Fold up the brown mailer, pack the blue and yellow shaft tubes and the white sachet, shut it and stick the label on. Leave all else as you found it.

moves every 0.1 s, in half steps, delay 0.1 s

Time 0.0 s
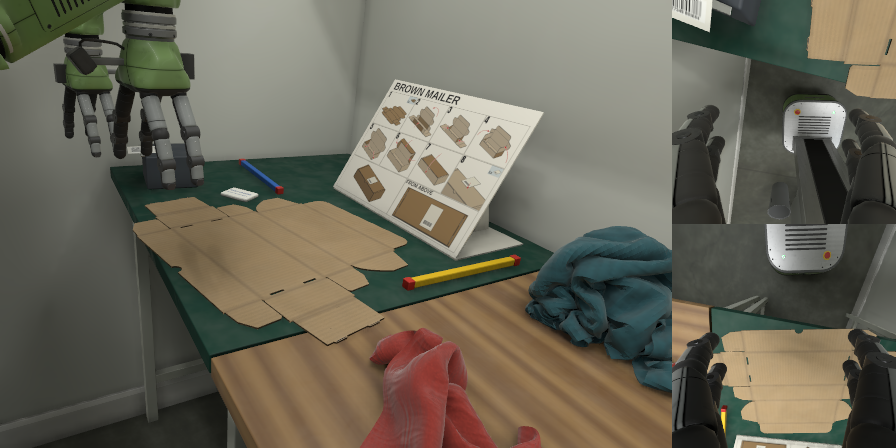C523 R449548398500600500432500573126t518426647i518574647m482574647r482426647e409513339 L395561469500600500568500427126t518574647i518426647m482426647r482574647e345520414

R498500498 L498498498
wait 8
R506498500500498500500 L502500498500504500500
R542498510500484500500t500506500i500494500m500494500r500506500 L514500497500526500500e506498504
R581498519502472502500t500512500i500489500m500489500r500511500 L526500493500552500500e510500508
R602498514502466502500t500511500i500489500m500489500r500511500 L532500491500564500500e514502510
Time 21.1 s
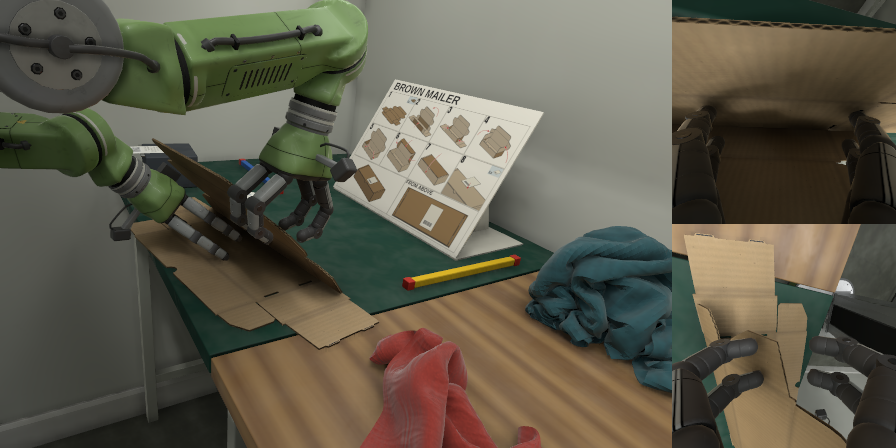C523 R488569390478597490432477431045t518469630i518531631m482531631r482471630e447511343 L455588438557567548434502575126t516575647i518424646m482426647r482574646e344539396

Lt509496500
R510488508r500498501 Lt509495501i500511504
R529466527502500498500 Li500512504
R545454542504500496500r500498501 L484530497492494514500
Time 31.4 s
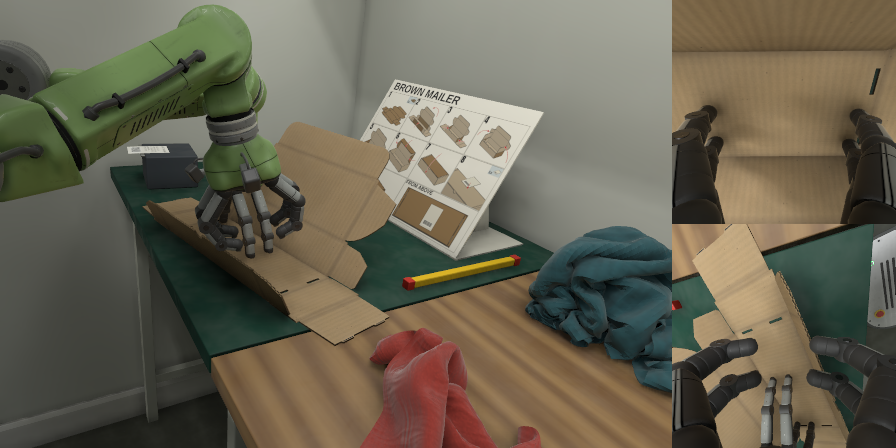C523 R484572398519597513406522472046t518469630i518531630m482530630r482469630e430531327 L467591444500600501433500574126t518575646i518424646m482425646r482575647e396529413

R541494485497570514500 Lt498494502r500497501
R538494487497570514500 Lt498493502
R538494489499570514500 Li500509504m500507502
R538494487499568514500 Li500510504
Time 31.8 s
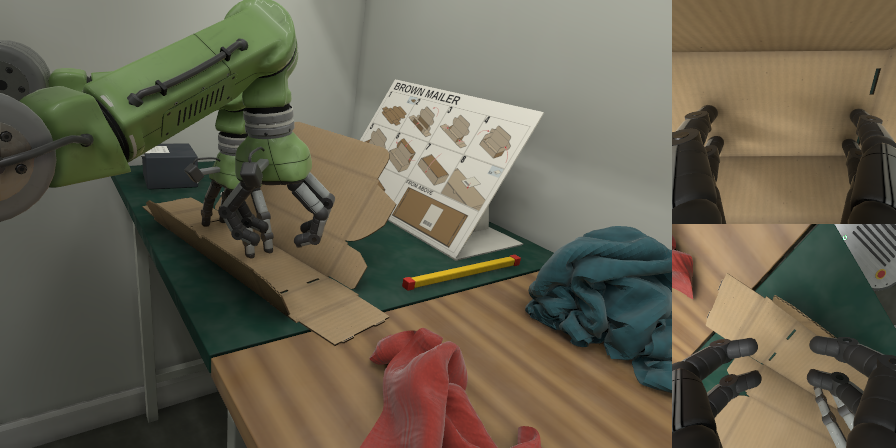C523 R492571395512599504403511523046t518469630i518531630m482530630r482469630e436529334 L467591444501600501433500574126t518575646i518425646m482425646r482574646e396529413

R539494485499568514500
R541494485499568514500
R536496487499564514500 Lm500507503
R522498493498540508500 Lt498492503i500511504
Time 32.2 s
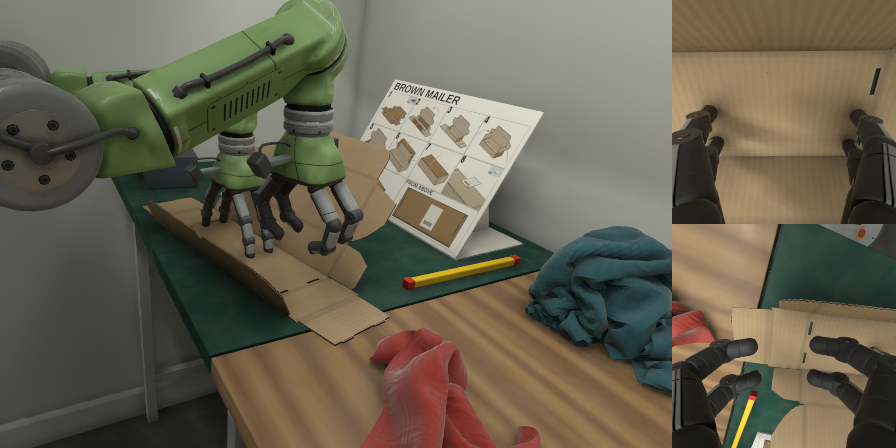C523 R500570391503600501426501567046t518469630i518531630m482530630r482469630e444528340 L467591444501600500433500575126t518575646i518425646m482425646r482575646e396529413

R508498498498514502500 Lm500508503
hold
R498500504500500500500 Lt499492503i500511504r500496502
Lt499491503
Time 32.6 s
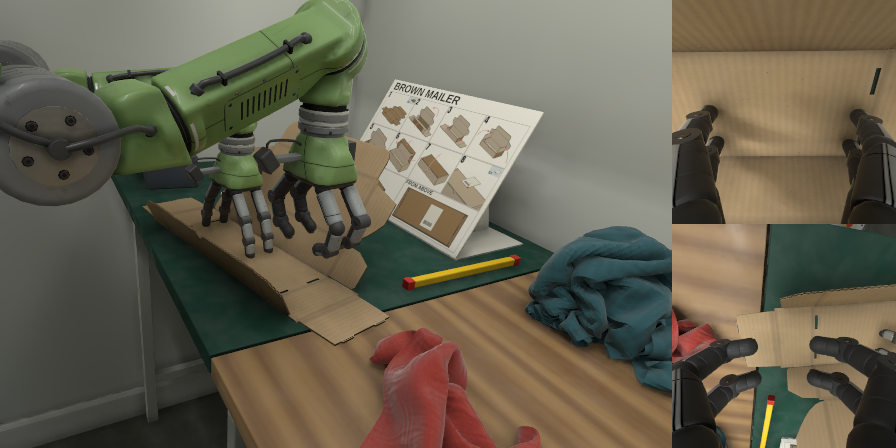C523 R502569390500600500435500576046t518469630i518531630m482530630r482469630e447527341 L467591444501600500433500575126t518575646i518425646m482425646r482575646e396529413

R500500502 Li500512504m500508503
R506502500
R530512495502498502500
R558522490504496504500 Lr500495501
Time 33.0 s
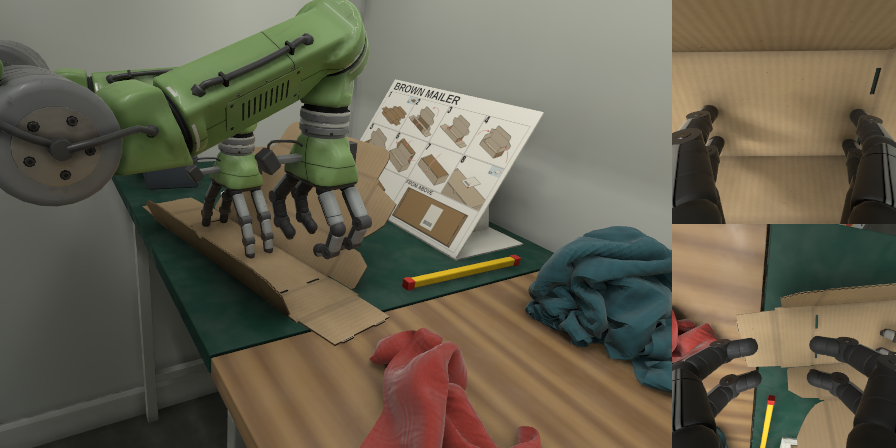C523 R503570391500600500434500576046t518469630i518531630m482530630r482469630e447527342 L467591444501600500433500575126t518575646i518425646m482425646r482575647e396529413

R573528487506496506500 Lt499491503
R575528487506494504500 Li500513504m500509503
R575526487506494504500 Lt499490504
R574526493508496504500 Lr500495502
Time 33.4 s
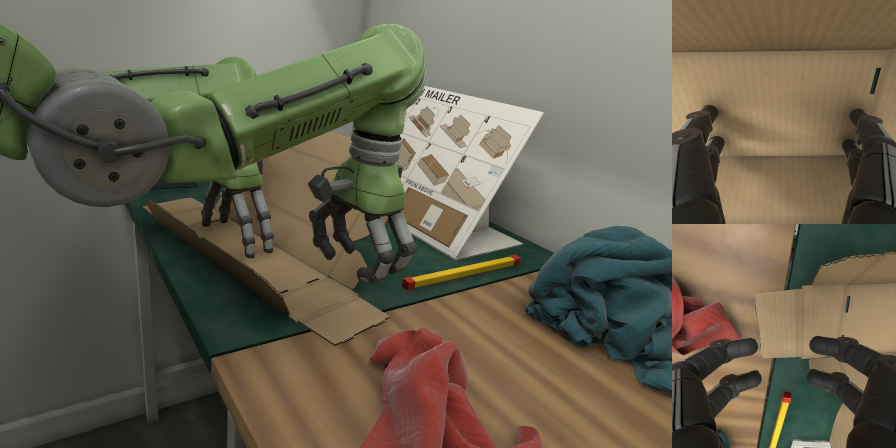C523 R518576388495600504432494573046t518469630i518531630m482530630r482469630e456527344 L467591444501600500434500575126t518575646i518425646m482426646r482574646e396529413

R573528523508498504500
R572532553510500506500
R570532571512500506500 Lt499489503i500513504
R565532572512500506500
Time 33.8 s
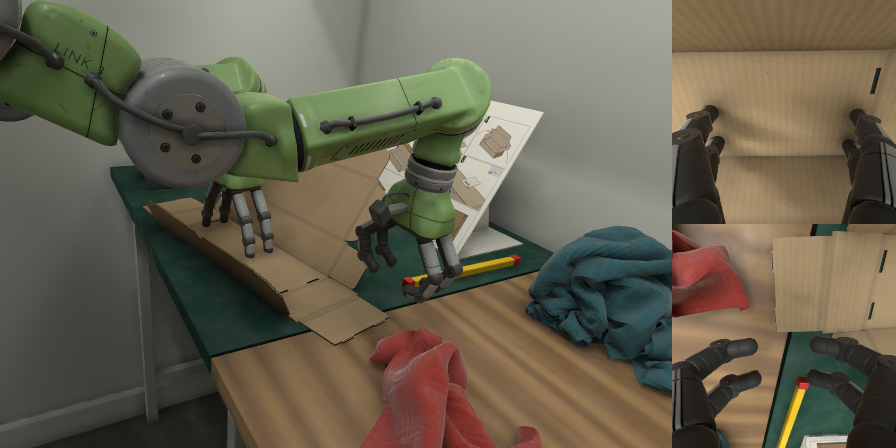C523 R534582394489599510432485571046t518469630i518531630m482530630r482469630e471524349 L467591444500600500434500575126t518575647i518426646m482426646r482574646e396529414

R549534572510500506500
R528534567508500504500 Lr500495503
R488530542 Lm500509504
R458522512 Li500514505
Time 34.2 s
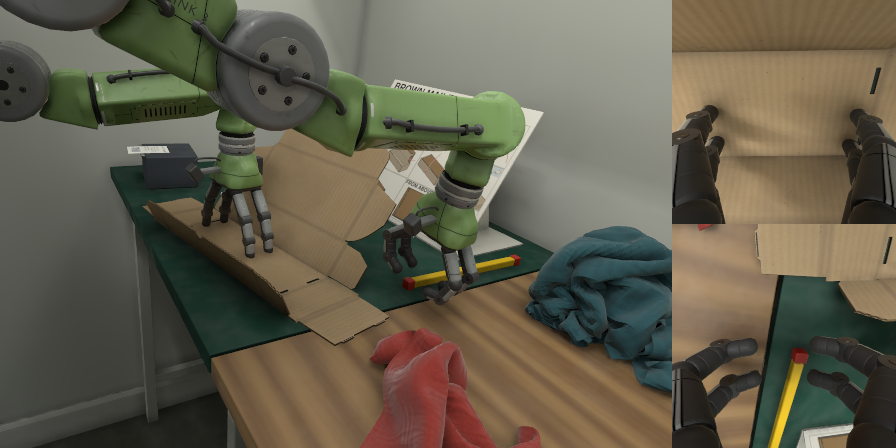C523 R542589408483597515432478570046t518469630i518531630m482530630r482469630e487512359 L467591444500600500434500575126t518575646i518426646m482426646r482575646e396529413

R441516484502502498500 Lt499489504
R443504468 Lt499489504
R443502462
R435512460498498500500 Lm500509503
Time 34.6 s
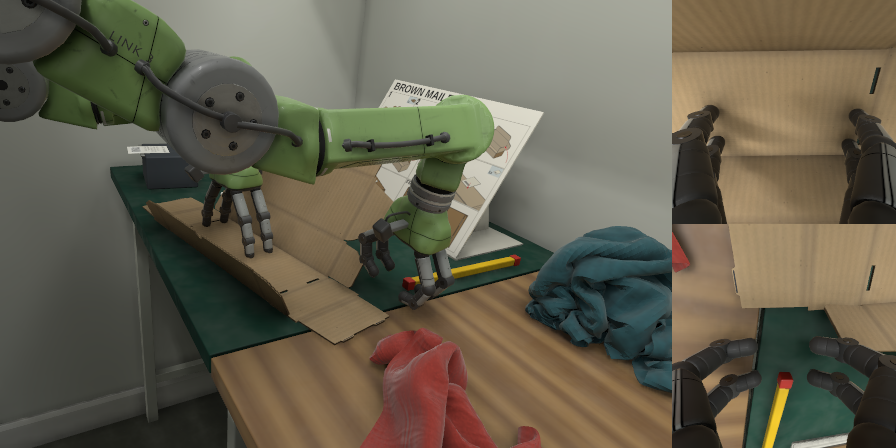C523 R532590404485597517433477571046t518469630i518531629m482530630r482469630e477522355 L467591444501600501434500575126t518574647i518426647m482426647r482574647e396529413

R433518462488498494500i500500502
R435516472481498485500i500501503
R444502488487500480500 Lm500509502
R444500496497502480500 Lr500494501
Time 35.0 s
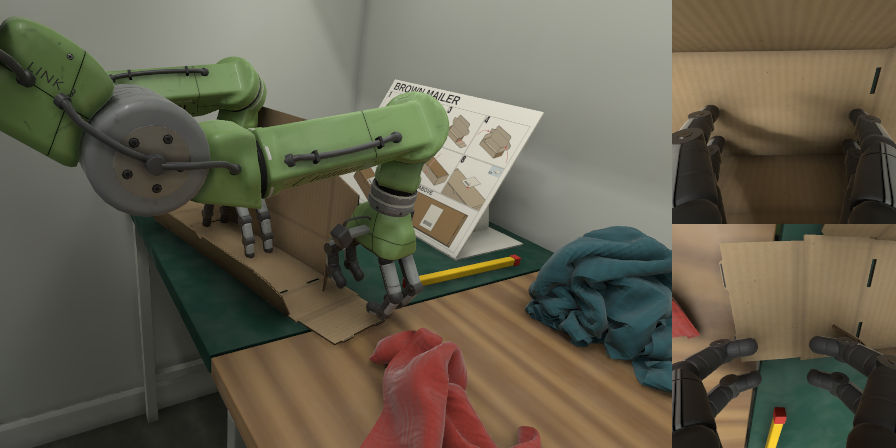C523 R520591396491599511432486572045t518469630i518531631m482530630r482469630e464530348 L467591444501600500434500575126t518574647i518426647m482426647r482574647e396529414

R449502514507502480500 Lt499489503i500513504m500509502
R459504535513502482500
R472504547513500484500m500501500 Lm500508503
R486504554510500488500i500500499 Lt500489503
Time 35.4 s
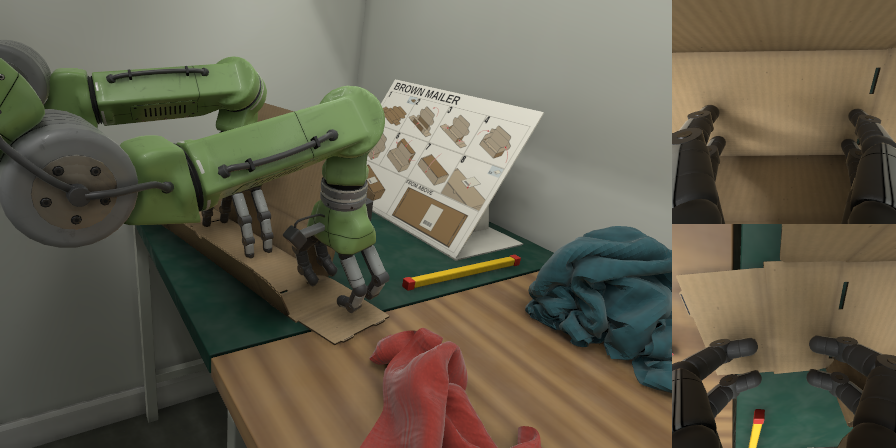C523 R511591400505599516431491572046t518469630i518531631m482530630r482469630e450536342 L467591444500600500434500575126t518574647i518426647m482427646r482573646e396529414

R500502554506500492500 Lr500495502
R506502548 Lm500507503
R507500532m500502501
R502496508
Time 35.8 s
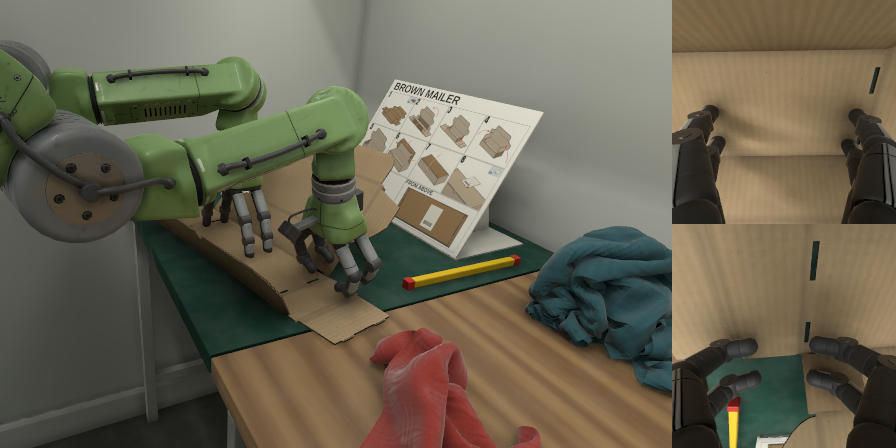C523 R511592411509598520431492572046t518469630i518531631m482529630r482469630e450536345 L467591444501600500434500575126t518574646i518426647m482427647r482573646e396529414

R495482484m500503501 Lr500496502
R489460466m500503501
R491430470
R493414476498500502500m500501500
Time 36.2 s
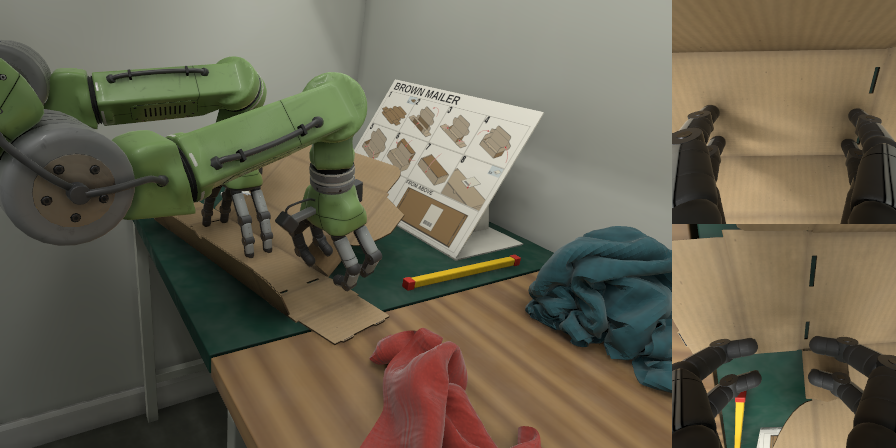C523 R510586406510597521431492572046t518469630i518531631m482532631r482469630e448536343 L467591444501600500434500575126t518574646i518426647m482427647r482573647e396529414

R484442457492500510500m500499500 Lr500496502
R469484429483498519500 Lt500490504
R459506412477498523500
R457510408477498523500 Lm500506503
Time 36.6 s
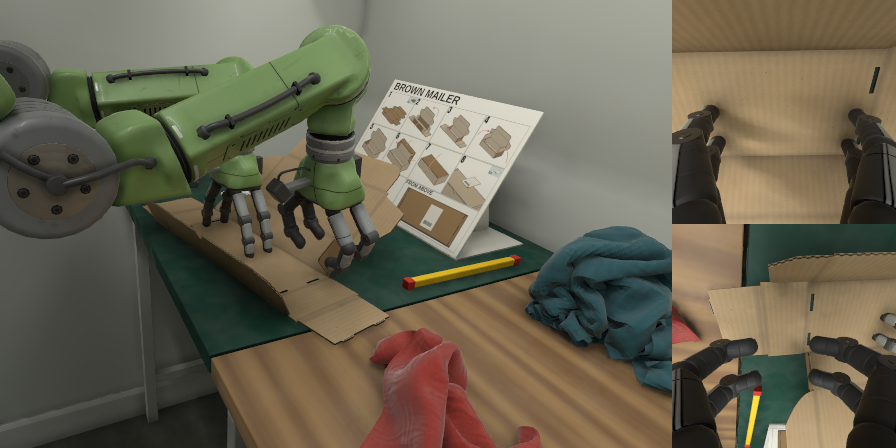C523 R505576395501599514431491572046t518469630i518531631m482532631r482469630e447534340 L467591444501600500434500575126t519574647i518426647m482427647r482574647e396529413

R457512408477496523500 Lm500506502
R459514410477496523500 Lr500497501
R465528421479498519500
R470544435483498515500e481494483
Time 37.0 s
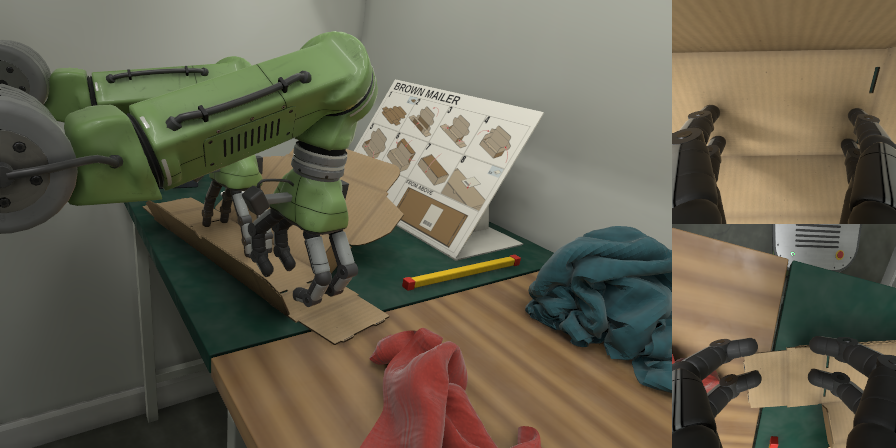C523 R496578375486599499431491572046t518469630i518531631m482531631r482469630e442530335 L467591444501600500434500575126t519574647i518427647m482427647r482574647e396529413

R483558461492500508500e484508487 Lt499491503m500505502
R502560488500500500500
R521540517506500492500 Li500512504
R539514539510502486500
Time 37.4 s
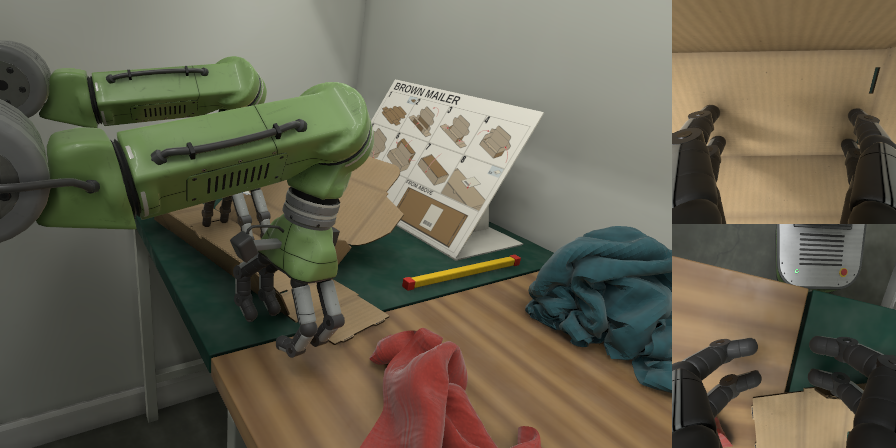C523 R494590368482598496431491572046t518469630i518531631m482531631r482469630e439532332 L467591444501600500434500575126t518574647i518427647m482427647r482574647e396529414

R546502550513502484500 Lt500492503
R546500550510502486500 Lt500492502i500512503
R540498549508502490500 Li500511503m500504501
R530500549506502494500m500500499 Lt500493502
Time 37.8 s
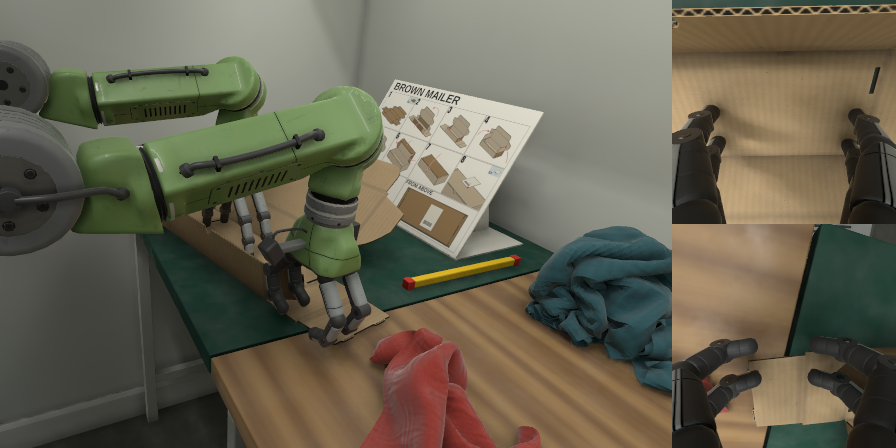C523 R502591377491600503431491572046t518469630i518531631m482531631r482469630e443535335 L467591444501600500434500575126t518574647i518427647m482427647r482574647e396529414

R518500551504500496500 Lr500497500
R506500552502500496500
R486500550
R469502541
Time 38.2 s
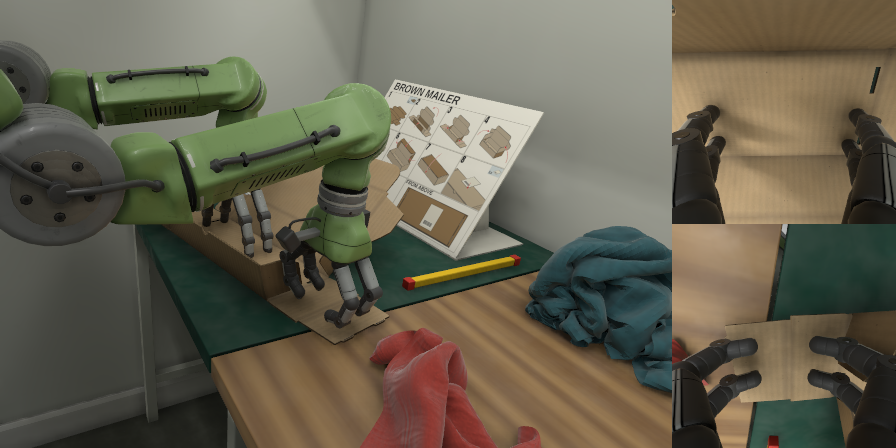C523 R507591389494600506431491572045t518469630i518531630m482531630r482469630e449534340 L467591444501600500434500575126t519574646i518427646m482427647r482574646e396529414

R457500530 Lm500503502r500498502
R449500518 Li500510504
R448500504
R454500496
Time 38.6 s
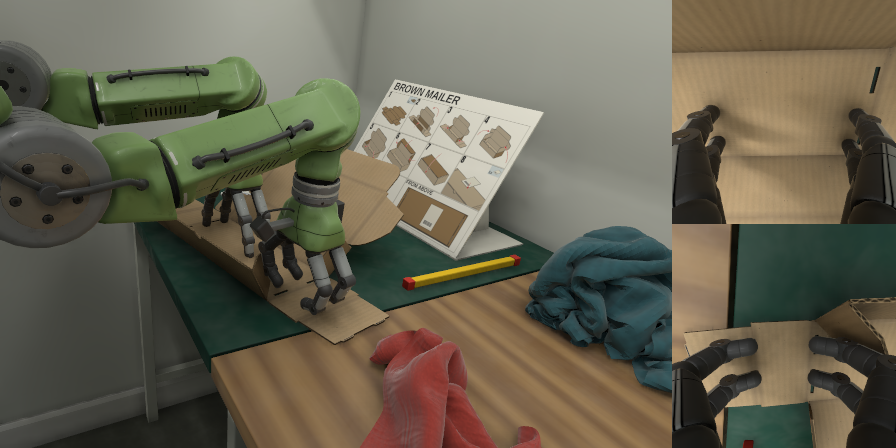C523 R498591394494600506431492572045t518469630i518530630m482531630r482469630e445535340 L467591444501600500434500575126t519574647i518427647m482427647r482574647e396529414

R472500497
R492498500 Lm500503501
R516482505i500502500 Lt499494503
R534460509
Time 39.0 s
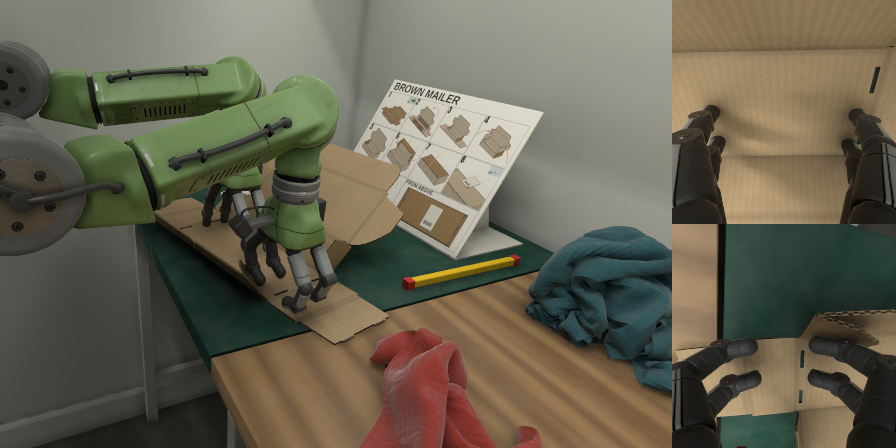C523 R493590393494600506431492572045t518469630i518530630m482531630r482469630e441536337 L467591444501600500434500575126t519574647i518427647m482427647r482574647e396529414

R532430509i500502500 Lt499494502i500509503
R522416505i500500501
R536450503500500502500 Lm500502500r500498500
R558500502502500504500i500499500
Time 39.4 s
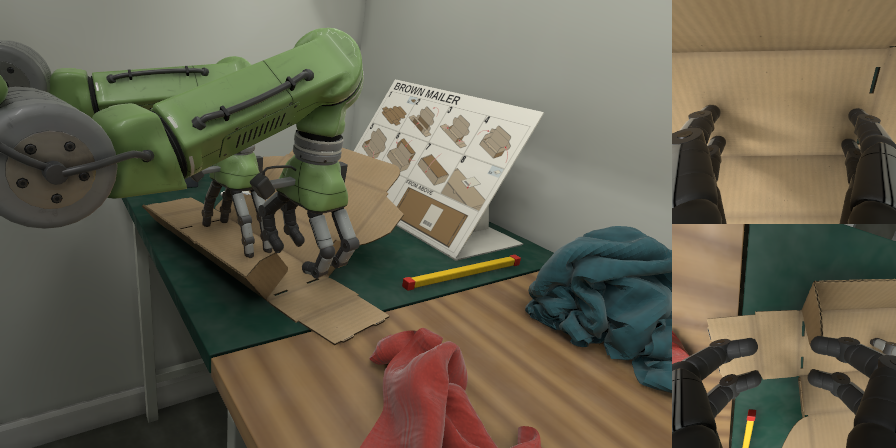C523 R499576394494600507431491572047t518469630i518532631m482531630r482469630e446532341 L467591444501600500434500575126t518574647i518427647m482427647r482574647e396529414

R572526503 Lt499495502
R574530505504500502500 Li500509503m500502501
R572530505504500502500
R566528502504500502500 Lt500495502i500508503
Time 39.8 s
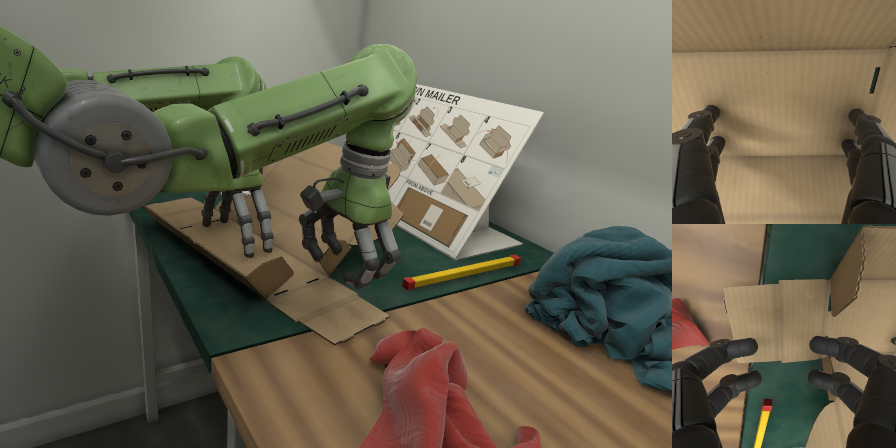C523 R514581395491599509431487572046t518469630i518531631m482531630r482469630e456530345 L467591444500600500434500575126t518574647i518427647m482426646r482574646e396529414

R542516502 Lr500498501
hold
hold
R498500502
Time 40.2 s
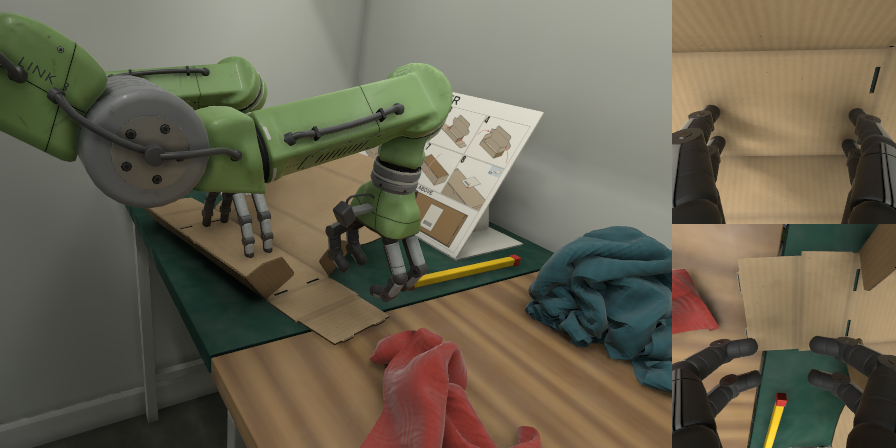C523 R522584395490599510431486571046t518469630i518531630m482531630r482469630e463528348 L467591444500600500434500575126t519574647i518427647m482427647r482574646e396529414

R504506502 Lm500501501
R526526495 Lt499496502i500507503
R547548486
R538552489 Lt499496501r500498501
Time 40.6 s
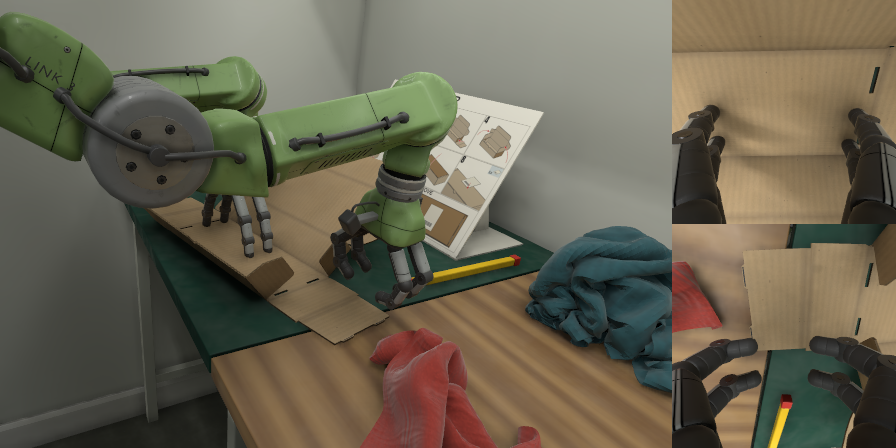C523 R525587394490599510431486571046t518469630i518531630m482531630r482469630e465528348 L467591444500600500434500575126t518574647i518426647m482426647r482574646e396529414

R514542501 Li500507502
R496522508
R490508512 Lt499496501
R488500514 Lm500501500
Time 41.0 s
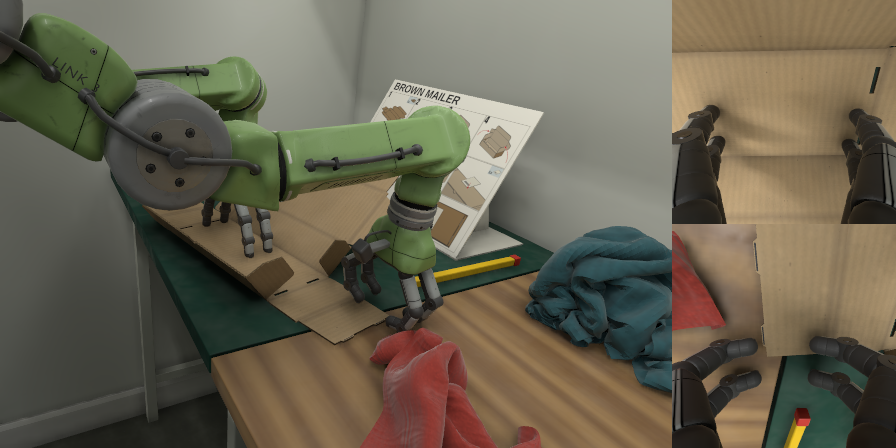C523 R528594394490599510431486571046t518469630i518531630m482531630r482469630e468529349 L467591444501600500434500575126t518574646i518427647m482426647r482574646e396529414

R488498512
R490488508506500504500
R490476506510500508500 Lt499496502
R484466503510500510500
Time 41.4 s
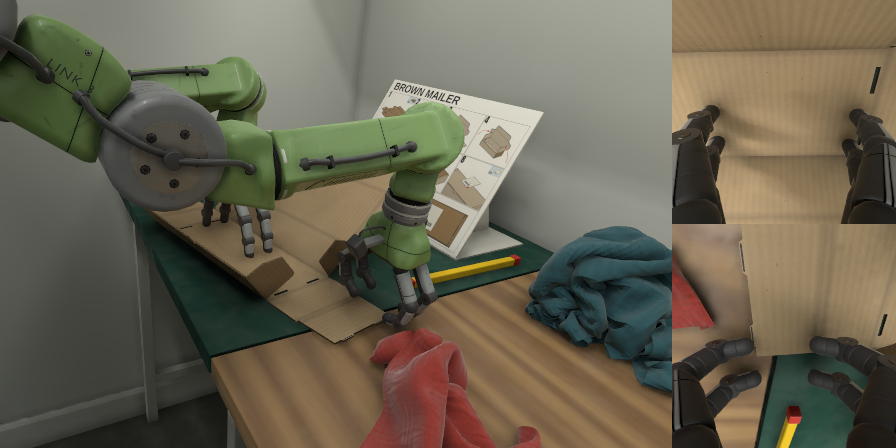C523 R526593395489599513431483571050t518465631i518531630m482531630r482469630e467529349 L467591444501600500434500575126t518574646i518427647m482426647r482574646e396529414

R476462501510500510500t501506499m500500501 Li500506502
R468464499508500508500 Lt499495502r500498502
R460468499504500506500t501509498
R462470499502500504500t500501500
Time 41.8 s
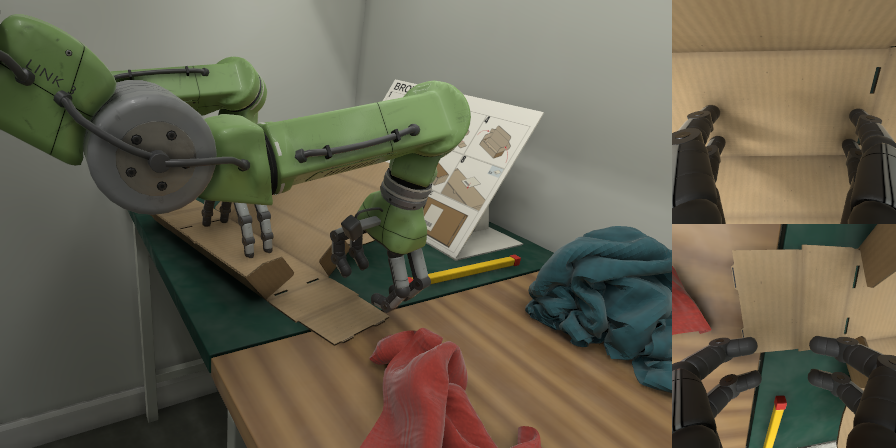C523 R521585395484597518432475569045t519470631i518531630m482531631r482469630e465529346 L467591444500600500434500575126t518574646i518427647m482426647r482574647e396529414

R460474499 Lt500495502r500497501
R458478496t499498500 Li500506503
R462484497
R494488500t500499500
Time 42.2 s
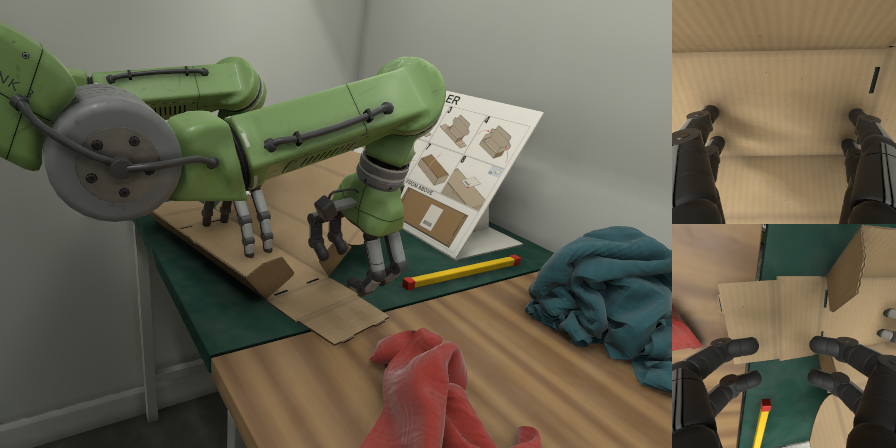C523 R513580394483597519433474569045t518470630i518531630m482531631r482469630e459530344 L467591444500600501434500575126t518574647i518426647m482426646r482574647e396529413

R530492505
R554500506 Lr500498500
R560516502
R558532498
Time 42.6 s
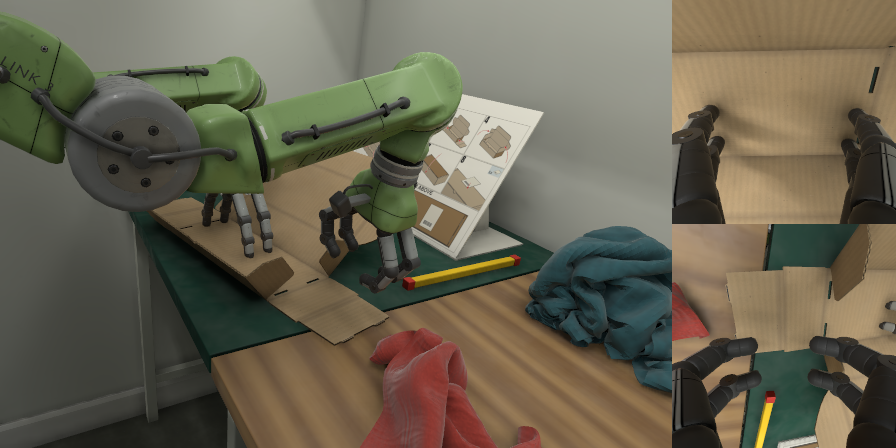C523 R519579395482597519433474569046t519469630i518531630m482531631r482469630e463528345 L467591444500600500434500575126t519574647i518426647m482426646r482574647e396529414

R550544494 Li500506502
R534554491
R516556493
R504538496 Lt499495502r500498501
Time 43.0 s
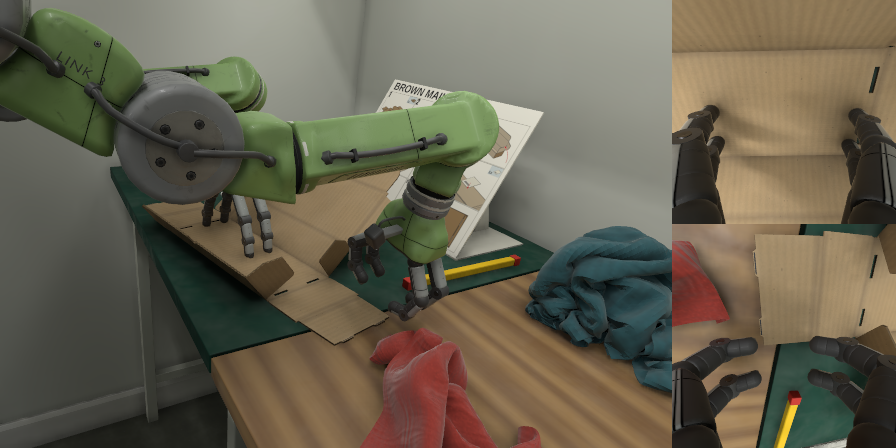C523 R529589393481596519433473569046t519469631i518531630m482531631r482469630e471527347 L467591444500600500434500575126t519574647i518426647m482426646r482574646e396529414

R500514500
hold
Lr500498501
Lt499496502
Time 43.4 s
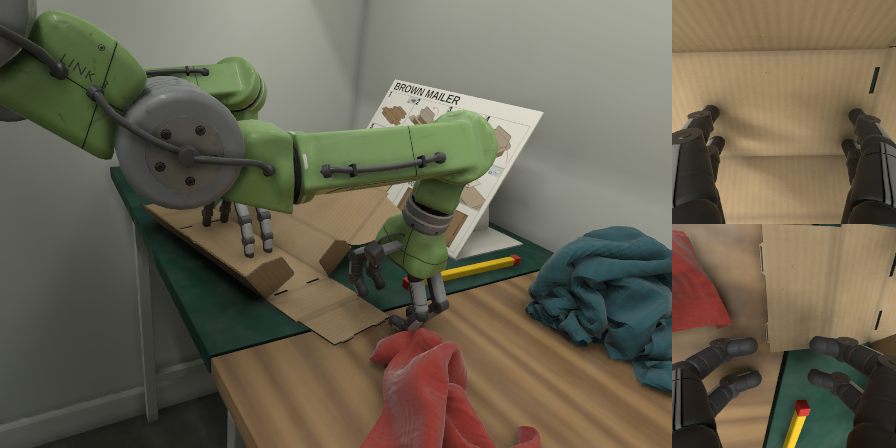C523 R529592393482596519433474569046t519469631i518531630m482531631r482469630e472528347 L467591444500600500434500575126t518574647i518426647m482426646r482574646e396529414

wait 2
R500500504 Lm500501501
hold
Lt500496501
hold
Lt500497501
R498504502494500494500
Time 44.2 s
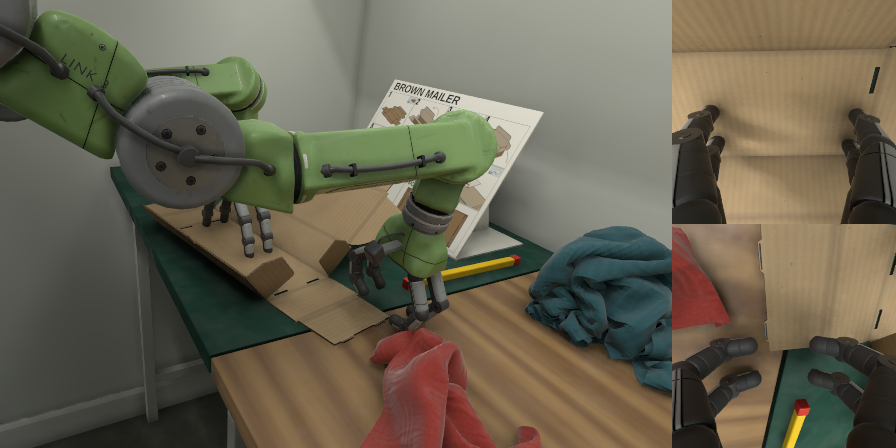C523 R529592393482597519433474569046t519469631i518531630m482531631r482469630e472528347 L467591444500600500434500575126t518574647i518426647m482426647r482574646e396529414

R494510504485500485500
R492514506483500485500
R494516504490500492500
R498512502 Li500505502
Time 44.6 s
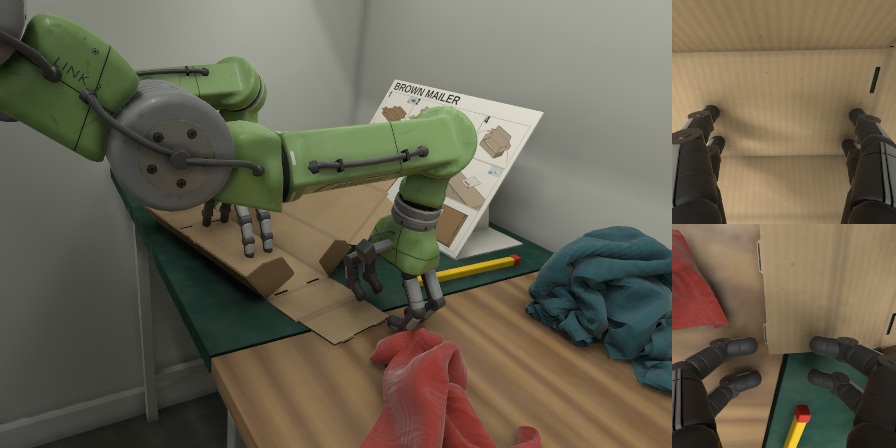C523 R528594393489599511431484571046t519469631i518531630m482531631r482469630e469529348 L467591444500600500434500575126t519574647i518426647m482426647r482574646e396529414

R498508502 Lm500501500
Rr500499501 Lt499497501
hold
hold
R494504506t499499502 Lt500498501
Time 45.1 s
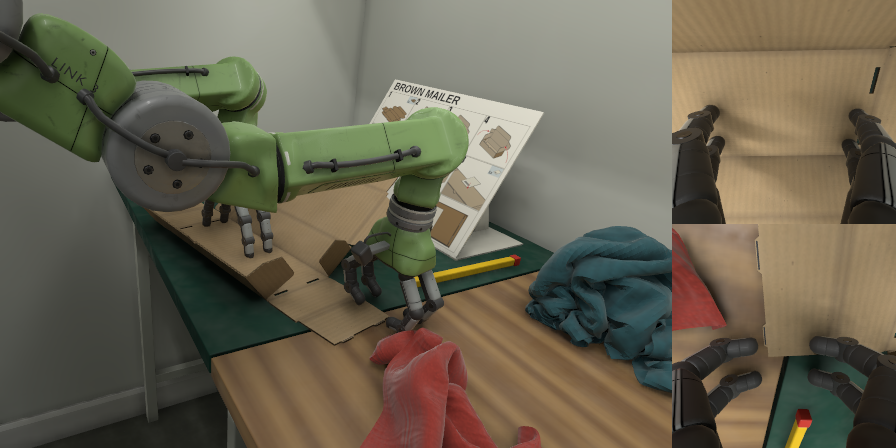C523 R529595393491599510431487571045t519470630i518531630m482531631r482470630e468529349 L467591444500600500434500575126t518574647i518426647m482426647r482574646e396529414

R490500510r500499502
R488500514
R486500513
R488494510504500504500
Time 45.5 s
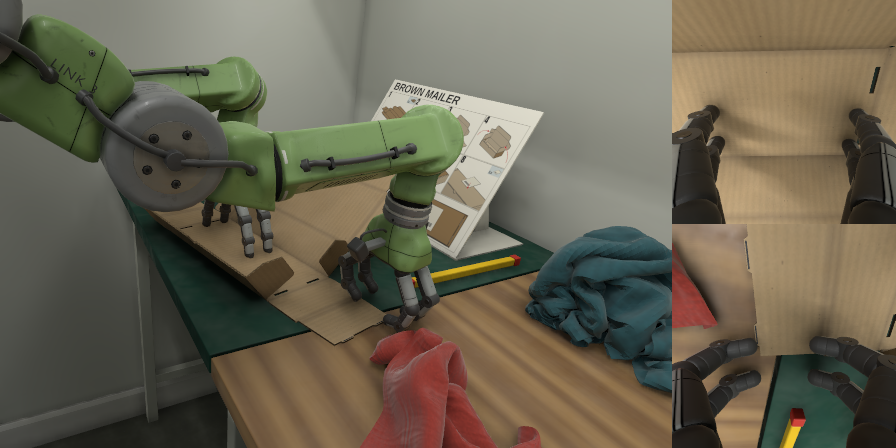C523 R527595395491599510431487571047t518468631i518531630m482531631r482469631e467529349 L467591444500600500434500575126t518574647i518426647m482426647r482574646e396529414

R492486506506500506500 Lr500498502
R492476504510500508500r500500499
R488472504510500510500t501505498 Li500504501
R490482502t501507498 Lr500497501
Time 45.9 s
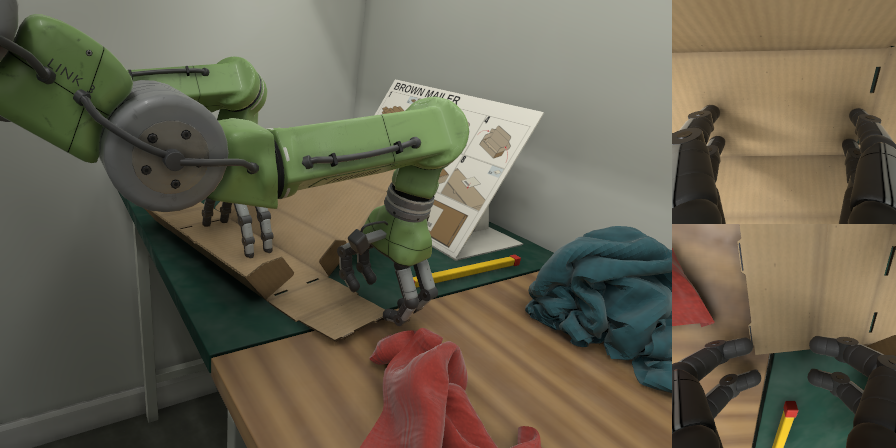C523 R526591396487598514431481570051t518464633i518531630m482531631r482469631e467529348 L467591444500600500434500575126t519575647i518427647m482426647r482575647e396529414

R492494502502502504500t501508497
Rt500508497
Rt500509497
Rt500509497 Lr500496501
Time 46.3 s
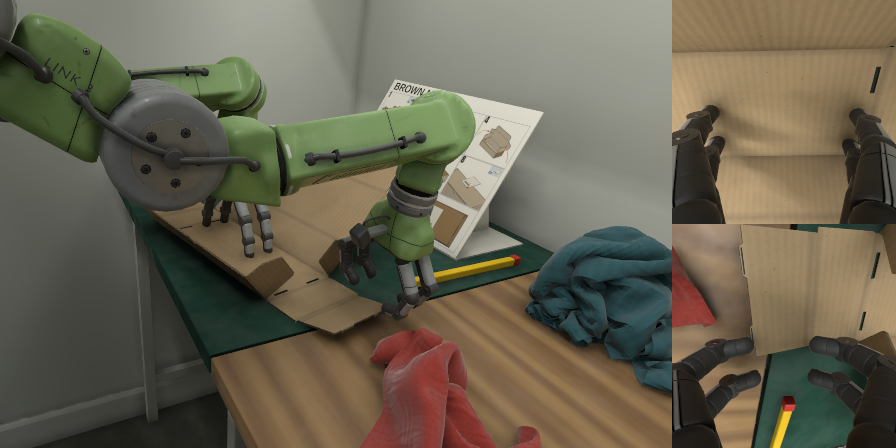C523 R526589395486598516432479570049t518466631i518531630m482531631r482469631e468529348 L467591444501600500434500575126t519575647i518426646m482426647r482575647e396529413

hold
R492502506t500509497
Lr500496501
R488498506502500502500t500509498 Li500503502
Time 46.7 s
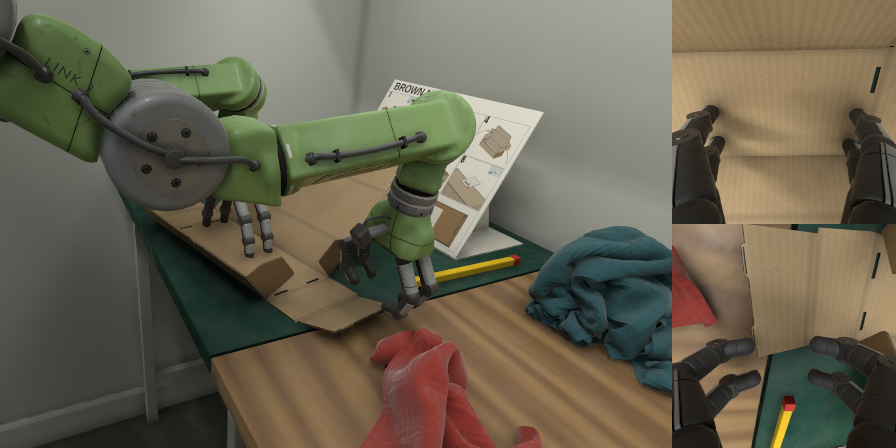C523 R526589395486598516432479570048t518467630i518531630m482531631r482469631e468528348 L467591444501600500434500575126t519575647i518426646m482426647r482574646e396529414

R476482503504500506500t500510498
R460468501506502508500 Lt499497500
R456462498t500500501
R452468496502500502500t500494502 Li500504502
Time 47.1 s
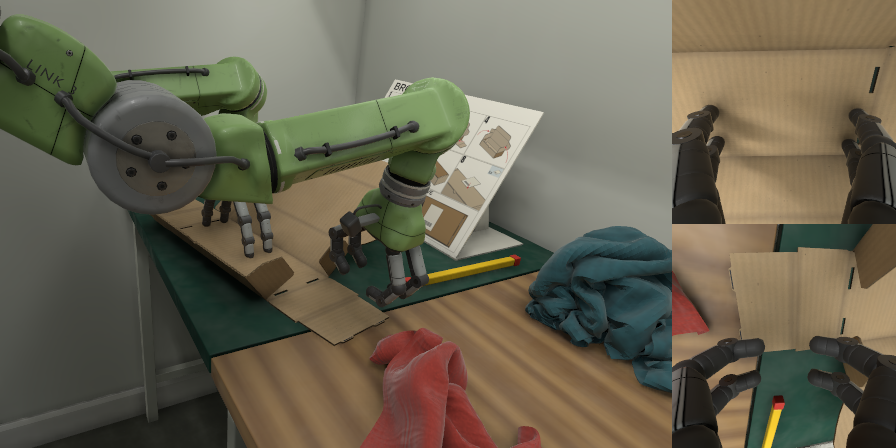C523 R520584395483597518433475570039t518476628i518531630m482531631r482469631e465529347 L467591444500600500434500575126t518574646i518425647m482425646r482574646e396529414

R450474494t500493502 Lt499498501
R460480495
R496486500
R532492505 Lr500497502
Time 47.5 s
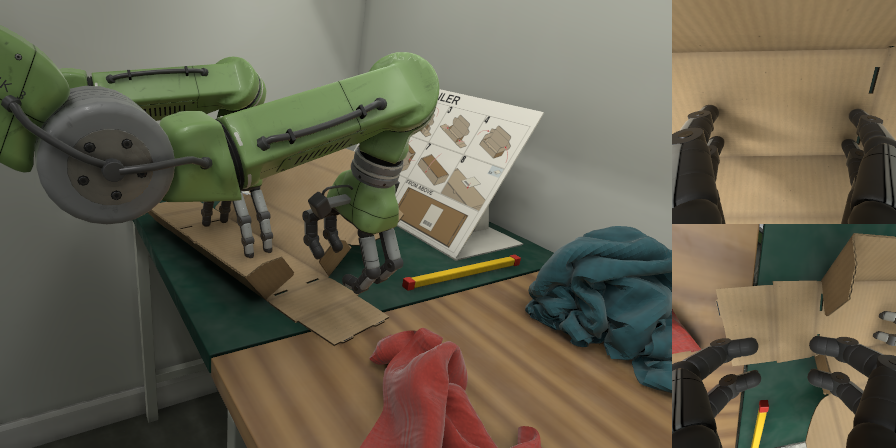C523 R512579394483597519433475570045t518469630i518531630m482531631r482469631e458531343 L467591444501600500434500575126t518574646i518425647m482425646r482574646e396529414

R554504506 Li500505502m500502501
R560518502
R558534496
R548548492 Lm500502501
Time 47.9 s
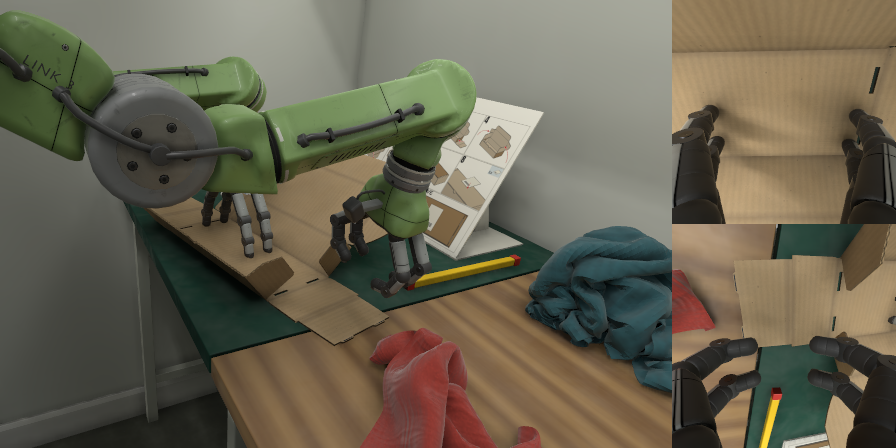C523 R523581395482597519433474569046t518469630i518531630m482531631r482469631e466528346 L467591444501600500434500575126t518574646i518426647m482426646r482574647e396529414

R530558491 Lt500497502
R514554495 Li500505501
R504532496
R500510500 Lt500496502
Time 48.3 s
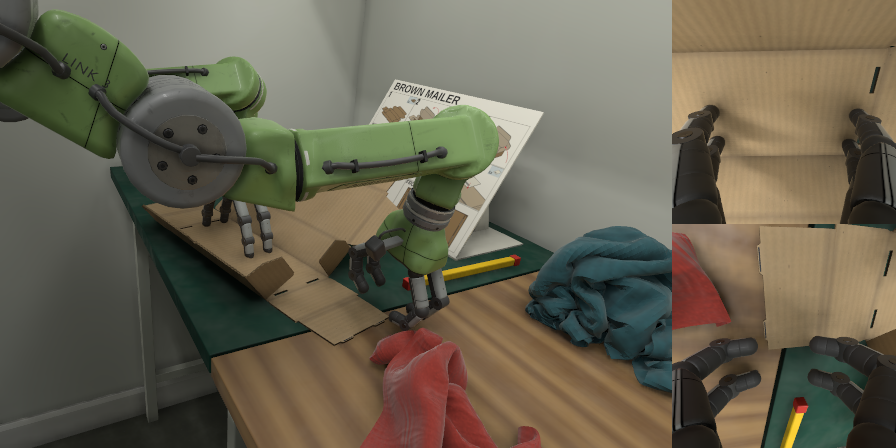C523 R529592393481596519433474569046t518469630i518531630m482531631r482469631e472527347 L467591444501600500434500575126t518574647i518426647m482426647r482574647e396529413

hold
Lr500496501
R496504504496500496500
R494512508488500488500 Li500505502
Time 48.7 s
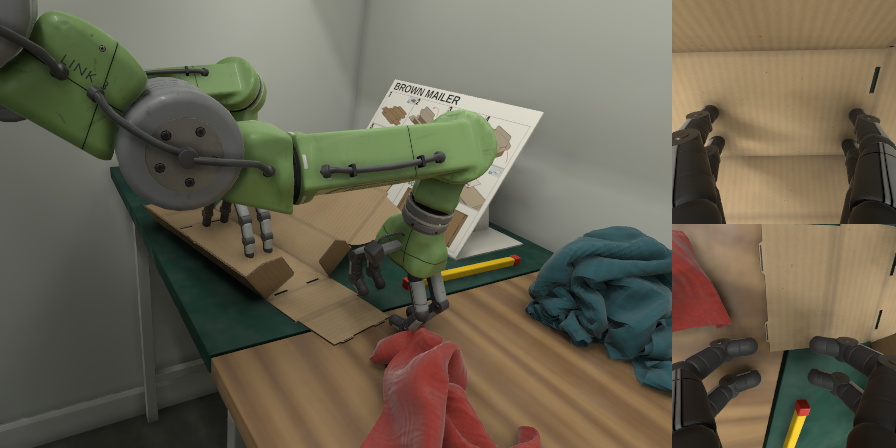C523 R529592393482597519433474570046t518469630i518531630m482531631r482469631e471528347 L467591444500600501434500575126t518574647i518426646m482426647r482574647e396529413

R490518510483500483500
R488512512488500490500
R490504512
R490502512 Lt500496501i500505503
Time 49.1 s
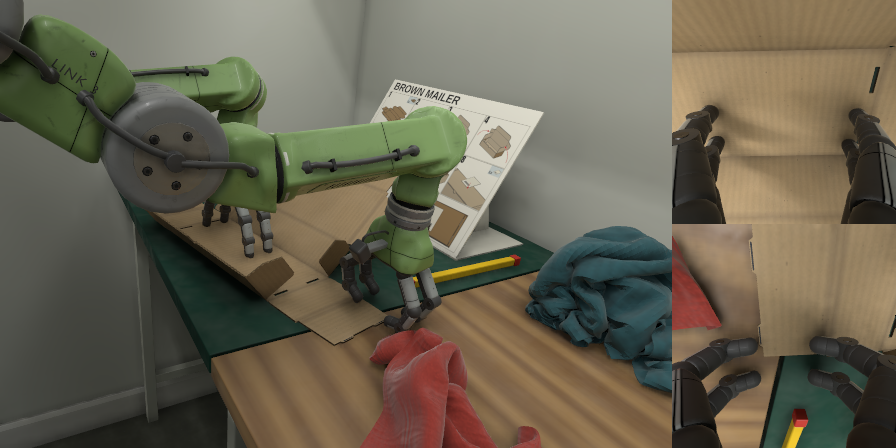C523 R527595394491599510431486571046t518469630i518531630m482531631r482469630e468529349 L467591444500600501434500575126t518574647i518426646m482426647r482574646e396529413

R490498510r500501500 Lt500497501
R492488508504500504500
R490476506510500508500t500503500
R484464503512500510500t500505499 Lm500502501
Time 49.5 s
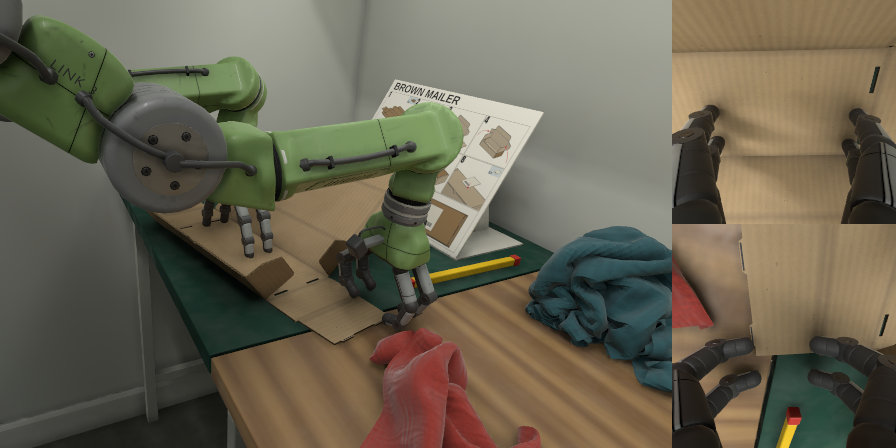C523 R526593395489599512431484571050t518465632i518531630m482531631r482469630e467530349 L467591444500600500434500575126t519574647i518426647m482426647r482574646e396529414

R476460501510500512500
R468462499508502510500t500508498e486492488 Lt499497501r500496502e494510496
R460466499506502506500t500509497 Li500505501
R458470498t500503499
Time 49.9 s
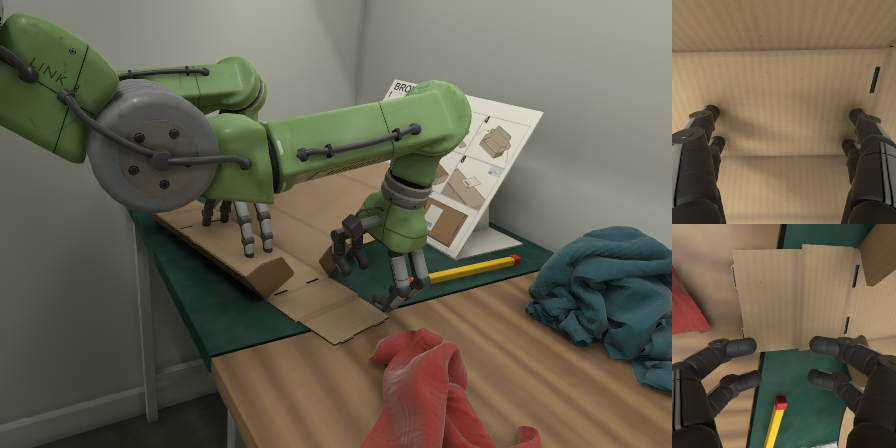C523 R521585395483597518433475570045t518470631i518531630m482531631r482469630e466529347 L467591444500600500434500575126t518574647i518426647m482426647r482574646e396529414

R458474496t500499500 Li500505501
R458480496
R462484497t500498501
R476492499
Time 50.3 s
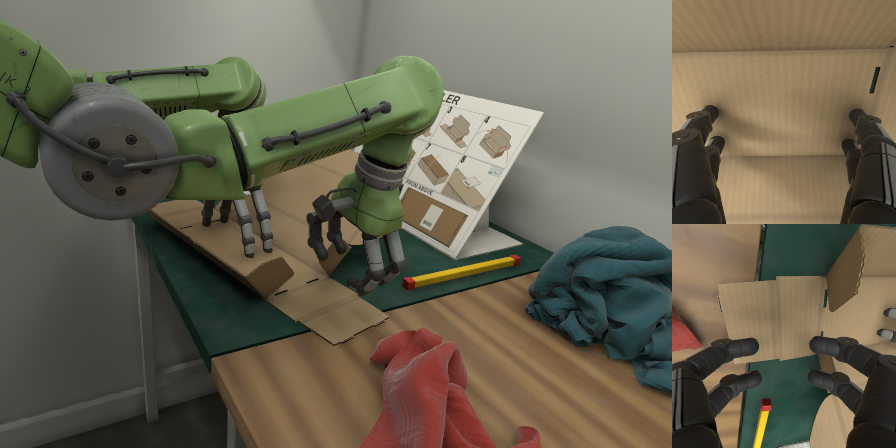C523 R513580394483597519433475570045t518470630i518531630m482531631r482469630e459530344 L467591444501600500434500575126t518574647i518426646m482426647r482574647e396529414

Lt500497501
hold
hold
hold
